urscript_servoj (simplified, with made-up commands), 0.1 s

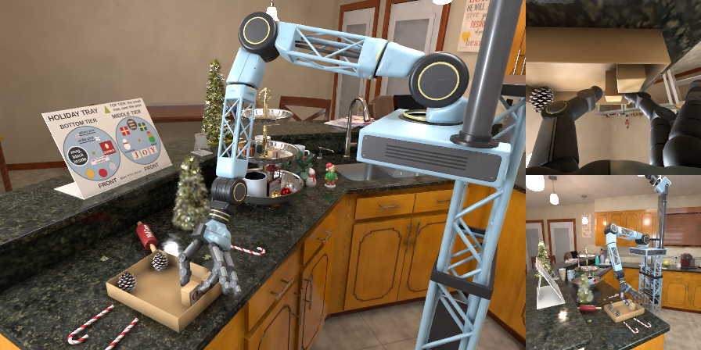R joints -11 75 23 107 -69 -21 -97, 512 465 55, -7 66 -75, -100 -5 5, 37, tips 0 -31 176, 30 124 158, 0 29 178, -30 124 158. Torso joints 877. Base. Camera -94 1044 681, 52 -78 -35, -83 -56 1
servoj([-0.1834, 1.3030, 0.3941, 1.8616, -1.2126, -0.3580, -1.6963])
rq_move(194)
set_thumb([0.000, -0.031, 0.176])
set_index([0.030, 0.124, 0.158])
set_middle([0.000, 0.029, 0.178])
set_ring([-0.030, 0.124, 0.158])
set_torso([0.877])
set_base([0.000, 0.000, 0.0000])

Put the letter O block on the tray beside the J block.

servoj([-0.1846, 1.3024, 0.3935, 1.8623, -1.2108, -0.3584, -1.6978])
rq_move(207)
set_thumb([0.000, -0.026, 0.176])
set_index([0.030, 0.124, 0.157])
set_middle([0.000, 0.024, 0.178])
set_ring([-0.030, 0.125, 0.157])
set_base([0.000, 0.000, 0.0003])
